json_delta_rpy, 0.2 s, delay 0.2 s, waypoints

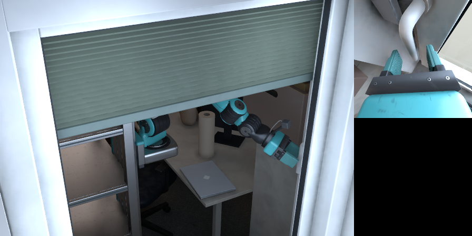R 516 -662 1389, 54 -71 -45, -80 -60 0, 58. Camera -396 -1608 2189, 39 80 -46, 90 -45 -2

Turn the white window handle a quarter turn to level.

{"arm": {"position": {"x": 15.1, "y": -19.3, "z": -10.3}, "rotation": {"roll": -1.5, "pitch": -0.9, "yaw": 0.0}}}
